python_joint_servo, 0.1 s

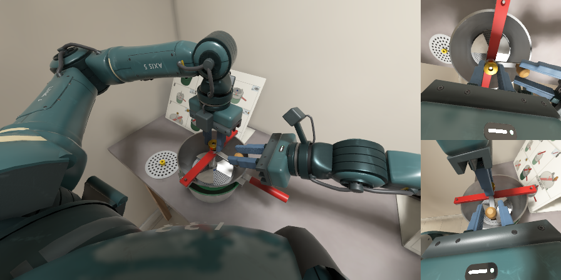R joints 97 34 -104 126 -110 17 20, 341 91 192, 7 88 -47, 100 -7 1, 31. L joints 95 48 -80 126 -79 100 -112, 349 159 193, 2 1 -100, -19 -98 -1, 29. Torso joints 427. Base. Camera 101 38 478, 63 33 -70, 47 -88 0
right.servo_j([1.695, 0.595, -1.817, 2.207, -1.919, 0.302, 0.355])
right.gripper.move(0.031)
left.servo_j([1.666, 0.829, -1.389, 2.192, -1.385, 1.739, -1.948])
left.gripper.move(0.029)
torso.move(0.427)
base.move(0.000, 0.000, 0.000)

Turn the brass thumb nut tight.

right.servo_j([1.704, 0.594, -1.818, 2.206, -1.906, 0.300, 0.351])
left.servo_j([1.635, 0.826, -1.364, 2.190, -1.390, 1.753, -2.483])
left.gripper.move(0.000)
torso.move(0.425)
